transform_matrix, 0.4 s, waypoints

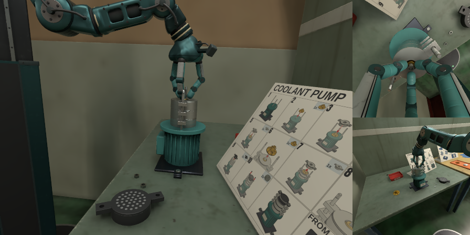R 413 374 220, 0 1 -100, -55 -84 -1, 18, tips 0 -17 152, 15 9 153, -15 8 153. Base. Camera 811 -70 287, -67 70 -23, 71 70 5
matrix: 0.835 -0.550 -0.001 0.413 -0.550 -0.835 0.011 0.374 -0.007 -0.009 -1.000 0.220; gripper: 0.018; thumb: 0.000 -0.017 0.152; index: 0.015 0.009 0.153; middle: -0.015 0.008 0.153
base: 0.000 0.000 0.000

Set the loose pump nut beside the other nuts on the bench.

matrix: 0.837 -0.548 0.001 0.413 -0.548 -0.837 0.006 0.374 -0.002 -0.006 -1.000 0.219; gripper: 0.011; thumb: 0.000 -0.013 0.152; index: 0.011 0.006 0.153; middle: -0.011 0.006 0.153
